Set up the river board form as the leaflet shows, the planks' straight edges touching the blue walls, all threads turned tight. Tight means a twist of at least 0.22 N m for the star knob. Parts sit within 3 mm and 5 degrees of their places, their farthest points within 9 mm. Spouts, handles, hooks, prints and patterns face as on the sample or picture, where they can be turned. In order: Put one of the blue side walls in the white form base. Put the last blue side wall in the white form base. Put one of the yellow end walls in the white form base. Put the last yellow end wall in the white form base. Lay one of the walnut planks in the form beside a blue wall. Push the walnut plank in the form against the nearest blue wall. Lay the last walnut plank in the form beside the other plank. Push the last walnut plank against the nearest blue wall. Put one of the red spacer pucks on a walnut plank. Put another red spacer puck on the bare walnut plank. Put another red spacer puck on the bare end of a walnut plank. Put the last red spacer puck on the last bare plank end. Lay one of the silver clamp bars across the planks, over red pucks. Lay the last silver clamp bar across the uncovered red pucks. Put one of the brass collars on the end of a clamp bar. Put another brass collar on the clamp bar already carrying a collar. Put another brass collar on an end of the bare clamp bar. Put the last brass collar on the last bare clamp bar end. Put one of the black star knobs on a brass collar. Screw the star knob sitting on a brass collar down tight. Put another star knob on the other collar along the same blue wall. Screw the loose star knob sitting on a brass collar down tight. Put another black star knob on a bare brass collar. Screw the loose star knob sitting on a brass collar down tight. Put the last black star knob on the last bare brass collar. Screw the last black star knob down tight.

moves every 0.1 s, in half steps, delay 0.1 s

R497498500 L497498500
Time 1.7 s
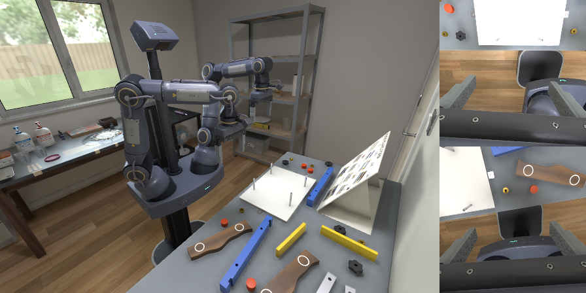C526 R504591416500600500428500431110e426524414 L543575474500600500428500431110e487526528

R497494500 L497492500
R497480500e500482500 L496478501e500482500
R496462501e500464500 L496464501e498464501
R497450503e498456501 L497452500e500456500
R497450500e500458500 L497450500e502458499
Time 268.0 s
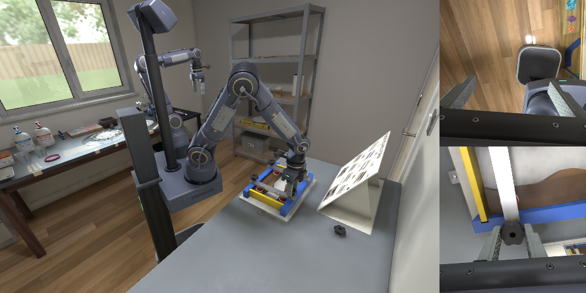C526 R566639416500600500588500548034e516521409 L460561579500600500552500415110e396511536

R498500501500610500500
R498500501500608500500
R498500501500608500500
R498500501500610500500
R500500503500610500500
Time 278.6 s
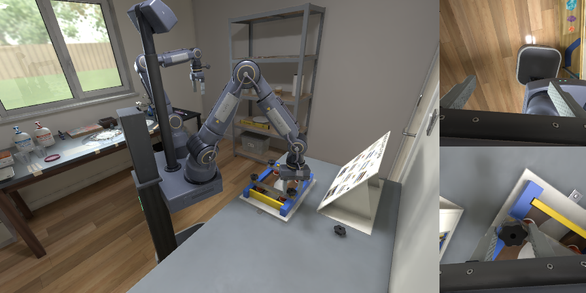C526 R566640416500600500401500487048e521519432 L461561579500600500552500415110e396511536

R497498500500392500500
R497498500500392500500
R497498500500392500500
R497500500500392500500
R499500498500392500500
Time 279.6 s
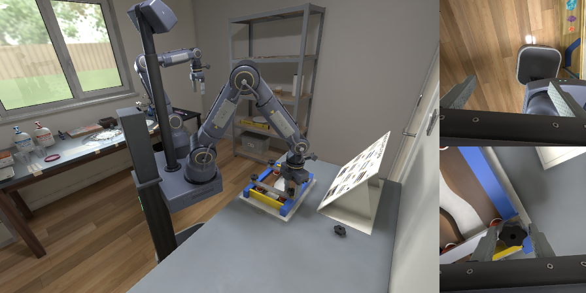C526 R566640416500600500560500420048e518520416 L461561579500600500552500415110e396511536

R499500498500392500500
R499500498500392500500
R497498500500388500500
R497498500500390500500
R497498500500390500500
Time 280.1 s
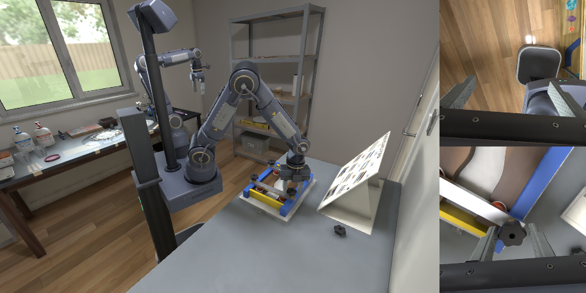C526 R566640416500600500598500522048e517521411 L460561579500600500552500415110e396511536

R499498498500394500500
R499498498500404500500
R498500501500422500460
R498500501502448499460
R497498500502474499460
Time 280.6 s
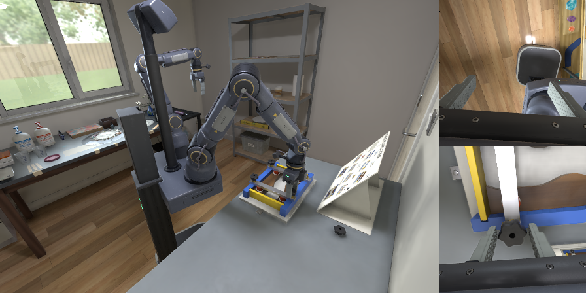C526 R566640416500600500561500579048e516522407 L461561579500600500552500415110e396511536

hold
R499498498500498500460
hold
hold
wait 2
R499500498500536500500
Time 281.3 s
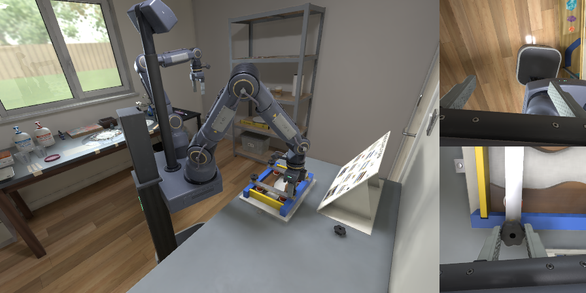C526 R566640416500600500558500582034e516522407 L460561579500600500552500415110e396511536

R499500498500574500500
R498500501500594500500
R498500501500606500500
R498500501500608500500
R500500500500610500500
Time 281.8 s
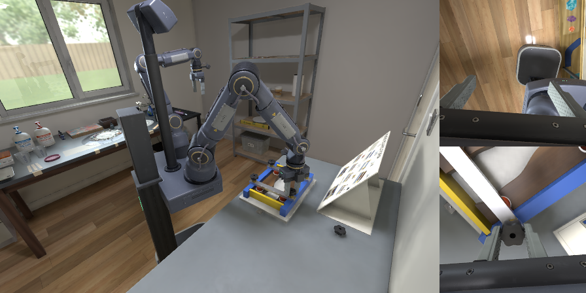C526 R566640416500600500600500508034e517521411 L460561579500600500552500415110e396511536

R500500500500610500500
R500500500500612500500
R500500500500612500500
R500500500500608500500
R500500500500608500500
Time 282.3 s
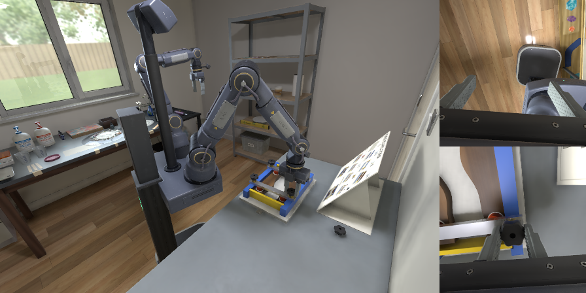C526 R566640416500600500558500418034e518520416 L460561579500600500552500415110e396511536

R500500500500612500500
R500500500500610500500
R500500500500608500500
R500500500500610500500
R500500500500608500500e508500535
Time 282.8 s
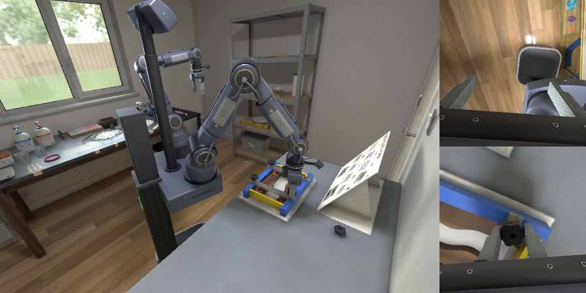C526 R566640416500600500458500409034e519519423 L460561579500600500552500415110e396511536

R500500500500608500500
R500500500500612500500
R500500500500610500500
R499500498500608500500
R499500498500608500500
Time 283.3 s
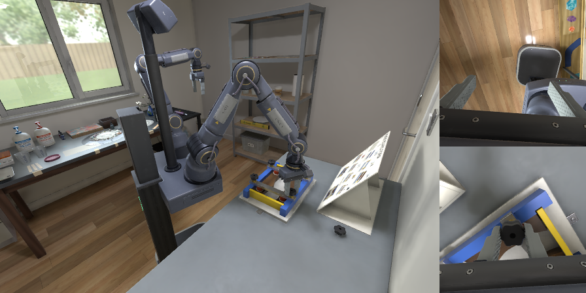C526 R566640416500600500400500491034e521519432 L460561579500600500552500415110e396511536

R499500498500608500500
R499500498500610500500
R499500498500608500500
R499500498500598500500
R499500498500586500514
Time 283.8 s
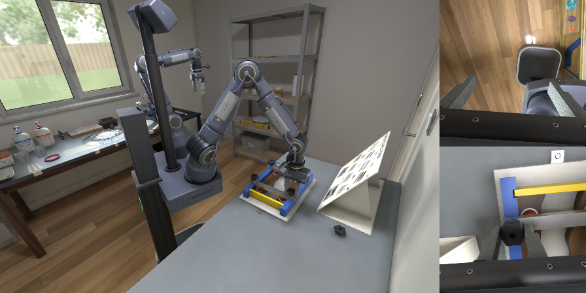C526 R566640416500600500439500580034e524522444 L461561579500600500552500415110e396511536

R499500498500550500500
hold
hold
hold
hold
R497498500500466500500
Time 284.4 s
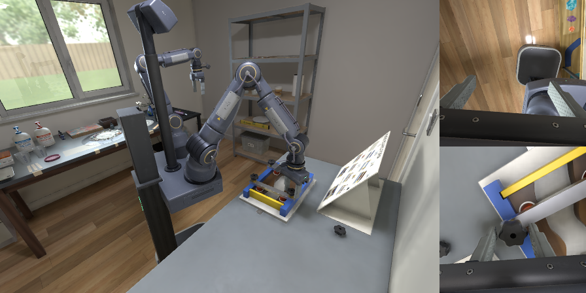C526 R566640416500600500458500591048e525523446 L460561579500600500552500415110e396511536

R497498500500432500500
R499498498500410500500
R499500498500398500500
R499500498500390500500
R499498498500390500500
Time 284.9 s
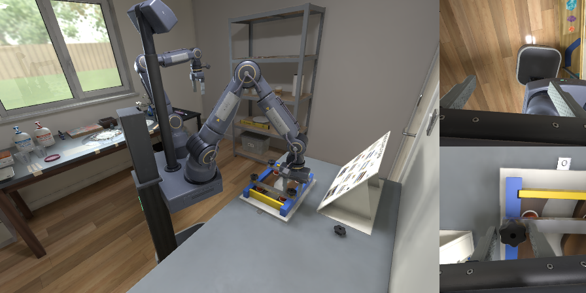C526 R566640416500600500408500539048e522520437 L460561579500600500552500415110e396511536

R499498498502388499500
R497498500500390500500
R497498500500390500500
R498498501500390500500
R499498498500392500500
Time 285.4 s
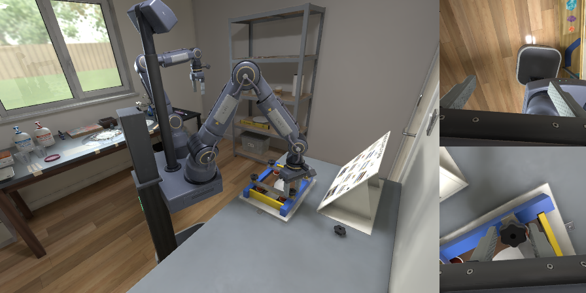C526 R566640416500600500420500439048e520519426 L461561579500600500552500415110e396511536

R497500500500392500500
R497498500500390500500
R497498500500390500500
R499500498500392500500
R499500498500390500500
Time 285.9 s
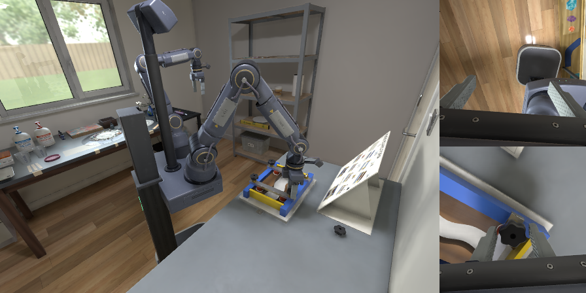C526 R566640416500600500512500401048e518520418 L460561579500600500552500415110e396511536

R499498498500390500500
R497498500500390500500
R497498500500388500500
R497498500500392500500
R500498500500390500500
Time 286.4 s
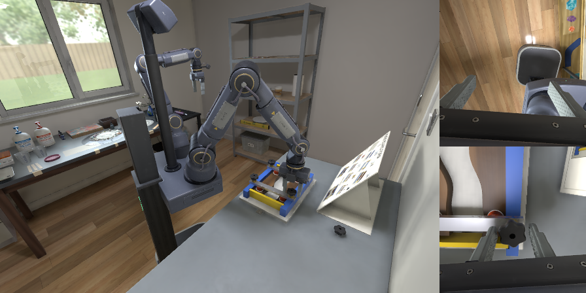C526 R566640416500600500592500461048e517520412 L460561579500600500552500415110e396511536

R500500500500392500500
R497500500500390500500
R497498500500394500500
R499498498500402500500
R499498498500418500460
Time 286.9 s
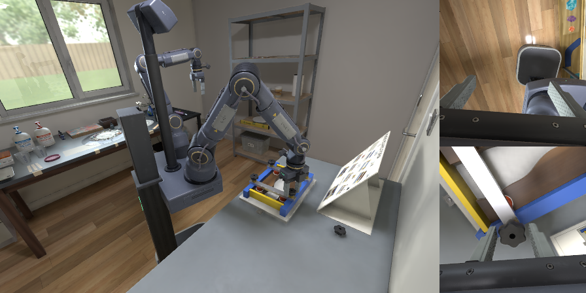C526 R566640416499600500582501557048e517522408 L460561579500600500552500415110e396511536

R497498500502446499460
R498498501502474499460
R497500500500492500500
R497500500500498500465
hold
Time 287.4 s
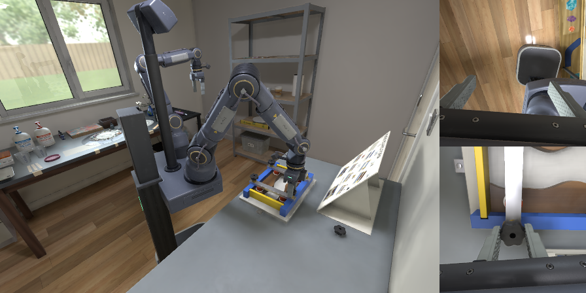C526 R566640416500600500558500582034e516522407 L460561579500600500552500415110e396511536

hold
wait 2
R498500501500542500500
R498500501500584500500
R498500501500602500500
R498500501500606500500
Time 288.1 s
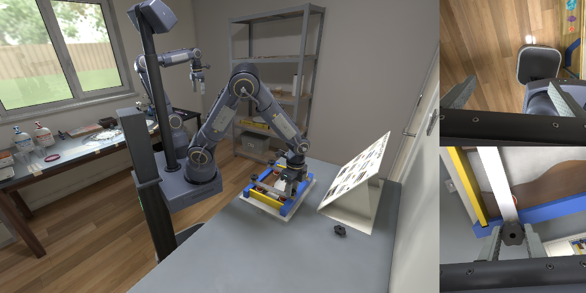C526 R566640416500600500590500543034e517521409 L460561579500600500552500415110e396511536

R500500500500610500500
R500500500500610500500
R500500500500610500500
R500500500500610500500
R500500500500610500500
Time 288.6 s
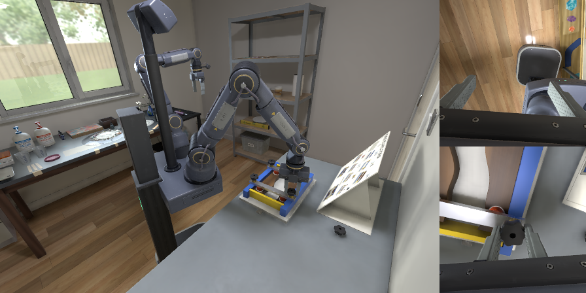C526 R566640416500600500583500444034e517520414 L460561579500600500552500415110e396511536

R500500500500610500500
R500500500500608500500
R500500500500610500500
R500500500500612500500
R500500500500610500500
